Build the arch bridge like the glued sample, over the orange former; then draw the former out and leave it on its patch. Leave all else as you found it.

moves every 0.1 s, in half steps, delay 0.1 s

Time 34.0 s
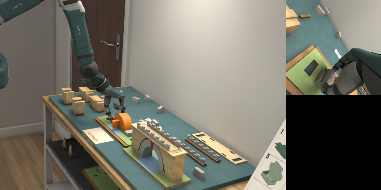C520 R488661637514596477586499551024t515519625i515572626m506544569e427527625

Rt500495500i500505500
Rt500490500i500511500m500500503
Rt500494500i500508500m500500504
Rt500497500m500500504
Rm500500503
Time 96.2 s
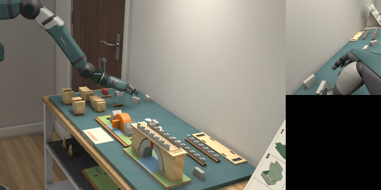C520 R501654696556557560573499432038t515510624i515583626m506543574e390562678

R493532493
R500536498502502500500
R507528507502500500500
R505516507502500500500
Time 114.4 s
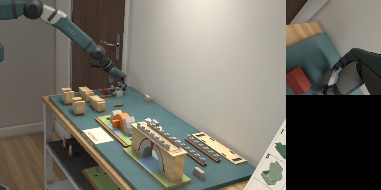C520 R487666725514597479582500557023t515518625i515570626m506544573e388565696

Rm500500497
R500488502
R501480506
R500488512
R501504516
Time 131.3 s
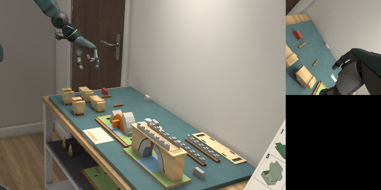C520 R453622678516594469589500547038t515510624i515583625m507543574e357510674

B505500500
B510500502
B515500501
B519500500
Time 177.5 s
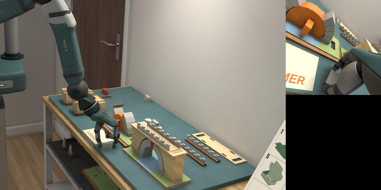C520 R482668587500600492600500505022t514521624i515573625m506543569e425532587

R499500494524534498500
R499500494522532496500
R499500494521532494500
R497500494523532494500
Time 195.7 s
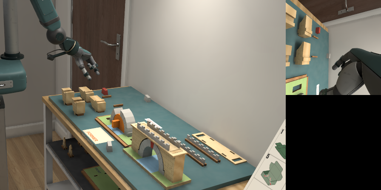C520 R460623655553582481536497593039t515510624i515583626m507543574e387502612

B499500505
R500500500 B499500519
B500500537
R498500502 B500500549
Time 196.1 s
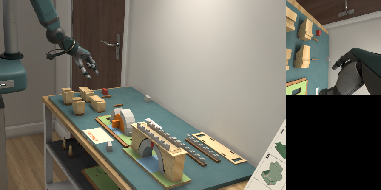C520 R458623659554583484533497594039t515510624i515583626m507543574e387503613

B500500550
B500500540
B500500522
B502500506
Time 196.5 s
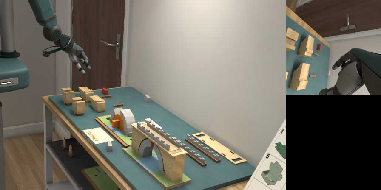C520 R450623674556583491520497598039t515510624i515583626m507543574e385503619

R502500498 B509500499
B517500499
B525500499
B533500499
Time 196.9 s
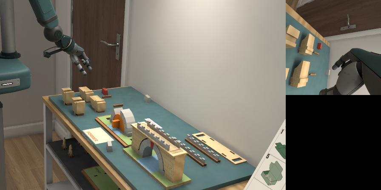C520 R453624669556582491520498598039t515510624i515583626m507543574e387503616

B541500500
B548500500
B553500500
B558500500
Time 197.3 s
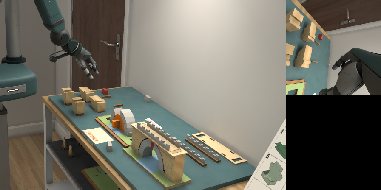C520 R463624653556583491520497598039t515510624i515583626m507543574e397503602

B563500500
B566500500
B568500500
B570500501
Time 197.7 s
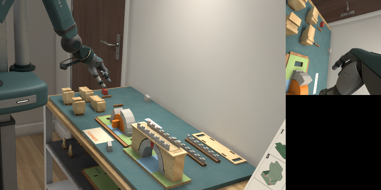C520 R478624630556583491520497598039t515510624i515583626m507543574e411503579

B570500501
B569500500
B567500500
B565500500
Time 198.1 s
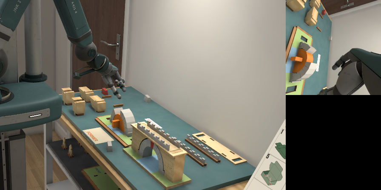C520 R494624604556583491520497598039t515510624i515583626m507543574e427503553

B561500500
B556500500
B551500500
B545500500
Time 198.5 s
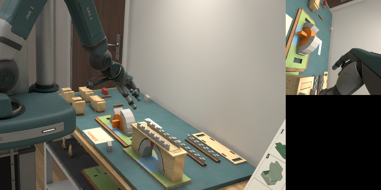C520 R508624582556583491520497598039t515510624i515583626m507543574e442503530

B537500500
B529500500
B522500500
B514500500
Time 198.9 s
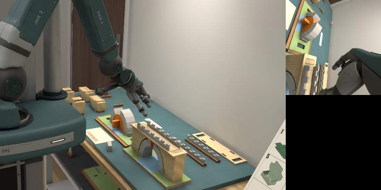C520 R516624570556583491520497598039t515510624i515583626m507543574e451503516

B505500501
B500500509
B499500524
B500500542
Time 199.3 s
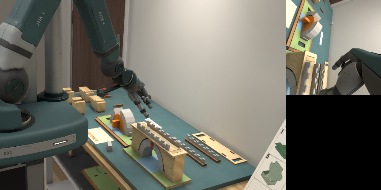C520 R517624568556583492519497598039t515510624i515583626m507543574e453503513

R500498500 B500500555
B500500563
R498500502 B500500567
B500500566
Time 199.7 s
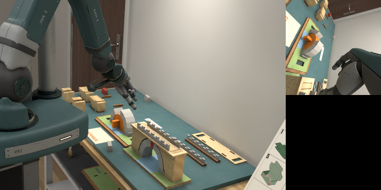C520 R502623586556583502501497600039t515510624i515583626m507543574e450502519

B500500559
B500500548
B500500533
B500500516
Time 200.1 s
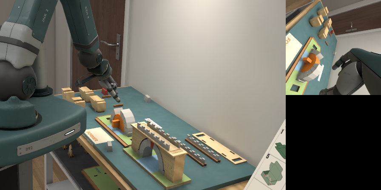C520 R487623599555583511484497599039t515510624i515583626m507543574e446503525

R502500498
hold
hold
hold
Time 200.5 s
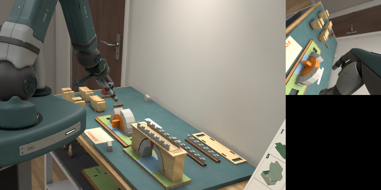C520 R486623600555583512483497598039t515510624i515583626m507543574e445503526

R493532481
R483566462500498498500
R480584455499496496500
R479592451499496496500
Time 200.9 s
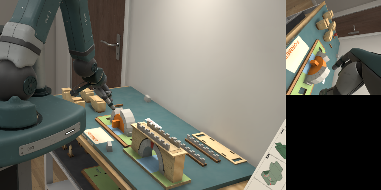C520 R483633595556582512482498598039t515510624i515583626m507543574e447505530

R477594449497498496500
R477590449497498496500
R480576457499498496500
R486560466500498498500
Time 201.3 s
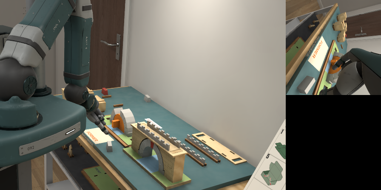C520 R479652584558581512480500598039t515510624i515583626m507543574e454518544

R493534481
R497510492
hold
hold
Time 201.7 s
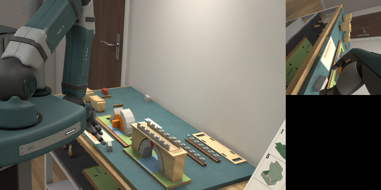C520 R477659580558580512479500598039t515510624i515583626m507543574e457526550

R513518504500502500500
R526536508500506500500
R528536507500506500500
R521528504500504500500
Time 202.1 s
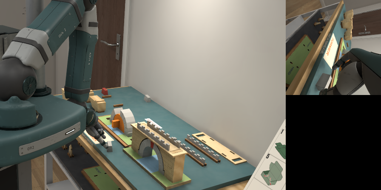C520 R481663581559580511482500598039t515510624i515583626m507543574e460530552

R514520501500504500500
R510514500t500506500i500496500
hold
Ri500496500
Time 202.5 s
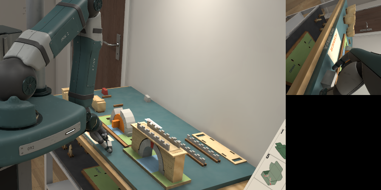C520 R484668582559580509484500599036t515512624i515582626m507543574e463535554

R500500500t500504500i500495500
R500500500t500503500i500495500
Rt500503500i500494500
Rt500504500i500494500
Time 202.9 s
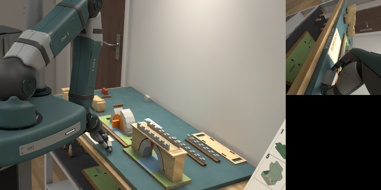C520 R484668582559580509484500599028t515517624i515576626m507543574e463535554

Rt500504500i500494500
Rt500504500i500494500
Rt500501500i500497500
Rt501503500i501495499m500500498
Rm500500497
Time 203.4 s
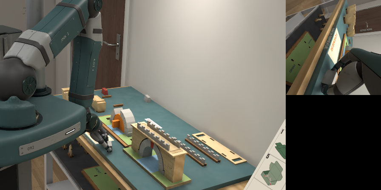C520 R484668582559580509484500599023t515519625i515571626m507543574e463535554

Rt501506499i501494499m500500497
Rm500500497
R500498500
R500490500503506506500t500505499m500500497
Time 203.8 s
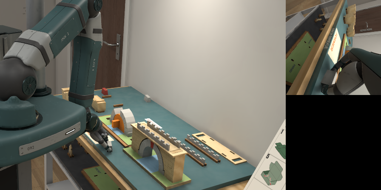C520 R484667582559580509484500599023t515519624i515570626m507544571e463535554

R500482500508512511500
R502482502518524519500
R503486504526534530500
R503490504529538535500
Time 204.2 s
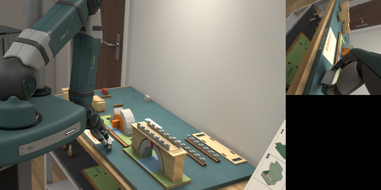C520 R483665582553584510494492600023t515519624i515570626m507544568e463532552

R505492503529540535500
R505494503531540537500
R503494504533538537500
R500496502533538537500
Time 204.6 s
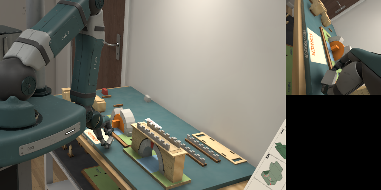C520 R483663583535593515524476594023t515519624i515570626m507544568e465533551

R502496502533536539500
R502498502533536539500
R502502502533536539500
R502504502535534538500
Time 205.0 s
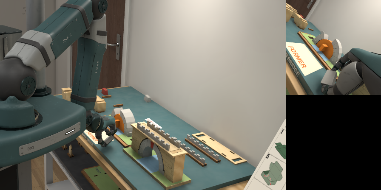C520 R483663584512593535561466572023t515519624i515570626m507544568e468536552

R502508500535534538500
R502510498536532540500
R502512498536532540500
R501514496538530540500
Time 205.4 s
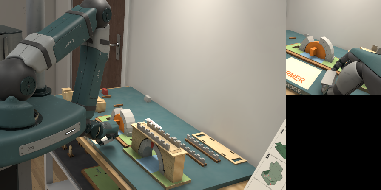C520 R483664586497582557585473544023t515519624i515570626m507544568e471543554

R501514496538530540500
R501514496535526538500
R501514496530522533500
R501514496520514521500
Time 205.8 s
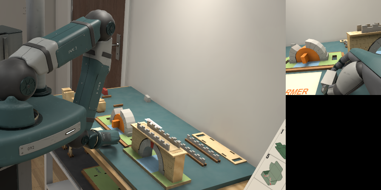C520 R482666586490561578598492519023t515519624i515570626m507544568e474554557

R500514498505504507500
R500508500486496499500
R501500504473490495500
R501496506466486494500
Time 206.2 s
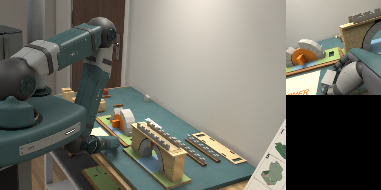C520 R482668586489557582599500514023t515519624i515570626m507544568e475557558

R501494506464484494500
R501494504464482492500
R501496504466478490500
R501496506468478490500
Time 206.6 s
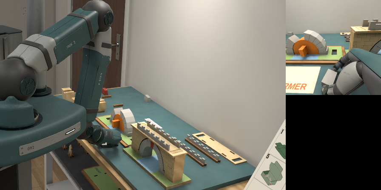C520 R483668586484576563597500525023t515519624i515570626m507544568e472543554

R499496506470476489500
R499496506472474489500
R499498506474474488500
R499498506476472488500
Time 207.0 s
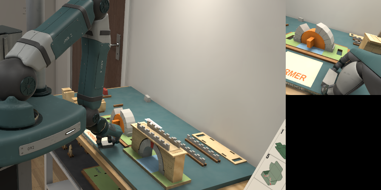C520 R483668586481589540590500543023t515519624i515570626m507544568e469534551

R499498506477470486500
R499498504479470485500
R497498505481470485500
R497500505483470485500
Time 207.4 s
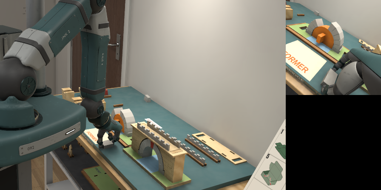C520 R483668587484597520579500562023t515519624i515570626m507544568e466530549

R497500505485468484500
R497498505485468482500
R496500503487468482500
R494500503489468482500
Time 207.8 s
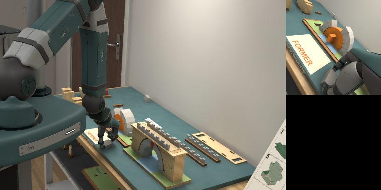C520 R482668587494600505562500578023t515519624i515570626m507544568e464528549

R494500503489468482500
R494500503489468482500
R494500501491468481500
R494500501492468479500
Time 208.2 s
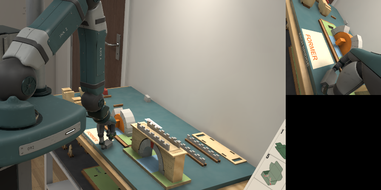C520 R482668587508600496541500591023t515519624i515570626m507544568e463528549

R494502499494468479500
R494502499496470478500
R494502499496470476500
R496502499498470476500
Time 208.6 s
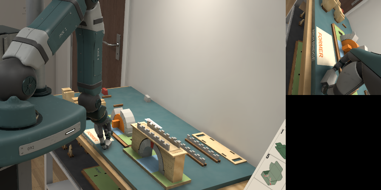C520 R482668587525597495518500598023t515519624i515570626m507544568e461529551

R496502499498474478500t500504500i500496499
R498502498499484486500t500501500i500499500
Rt500499500i500501500
Rt500497500i500503500
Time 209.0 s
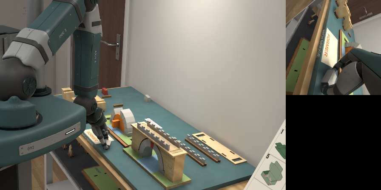C520 R482668587540592500500500600023t515519624i515571626m507544568e461530552

Rt500495500i500505500
Rt500489500i500514500m500500503
Rt500494500i500514499m500500504
Rt500497500i500512499m500500505
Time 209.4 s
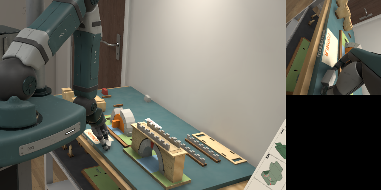C520 R481668587540592500500500600031t515514624i515576626m507543569e461530552

Ri500502499
Ri500497500
hold
hold
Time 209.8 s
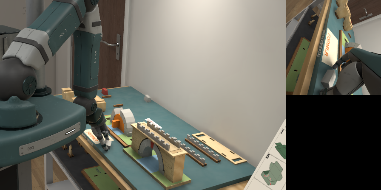C520 R482668587540592500500500600039t515511624i515585625m507543573e461530552

R504498501501506504500
R506498501499510508500t500504500i500494500m500500501
R506498499499508506500
R502498500500504502500
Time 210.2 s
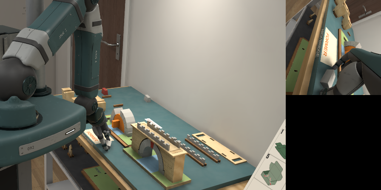C520 R482668587538592499503500600037t515511624i515583625m507543574e461530552

Rt500504500i500495500
Ri500495500
Rt500504500
Rt500504500i500496500
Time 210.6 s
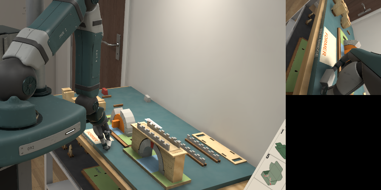C520 R482668587536593498505500600028t515516624i515575625m507543574e461530551

Rt500504500i500496500
R500500500t500505500i500496500
Rt500501500i500499500
Rt500504499i500497499m500500498
Rm500500497
R500498500t500505499i500495499
R500482500503504504500m500500497
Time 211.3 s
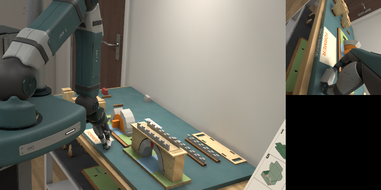C520 R482668587536593498505500600023t515520624i515571625m507543573e461530551

R502460502505510507500i501495500m500500497
R505434507511524516500
R509414515517538527500
R513408526520546533500
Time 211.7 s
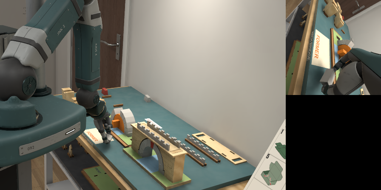C520 R483660588530595499515496599022t515520624i515571625m507544569e459522546

R517414536522546535500
R523434559522546535500
R527458581522544535500
R529480592524542534500
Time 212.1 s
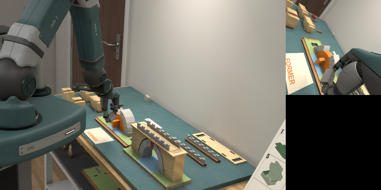C520 R485642597506599509549489586022t515520624i515571626m507543569e454512536

R529496594525542536500
R529508592525542536500
R525516585522538533500
R517526562519530525500
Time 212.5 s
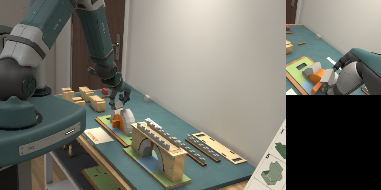C520 R491640618485595528577493564022t515520624i515571626m507543569e457518542

R509532537513522518500
R503526518508512509500
R499518506
R498510502500500500500
